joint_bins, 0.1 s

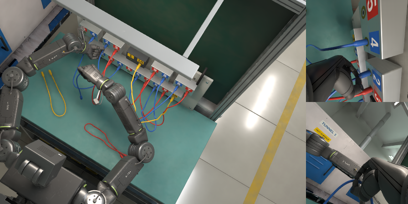R joints 76 14 -52 91 94 -41 -14, 510 147 386, 11 72 -68, 15 67 73, 0, tips 15 30 91, 16 44 92, 6 38 53, -8 36 47, -18 35 43. L joints 97 35 -91 61 -73 57 -36, 719 154 272, 58 -78 -22, 0 -27 96, 0, tips 15 -31 90, 16 -44 92, 5 -38 52, -8 -36 46, -18 -36 42. Torso joints 657. Base. Camera 16 -312 1710, 38 8 -92, 49 -86 13

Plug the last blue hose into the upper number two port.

128 128 128 128 128 128 128 0 128 128 128 128 128 128 128 128 128 128 128 128 128 128 128 128 128 128 127 128 128 128 2 128 128 128 128 128 128 128 128 128 128 128 128 128 128 128 128 128 128 128
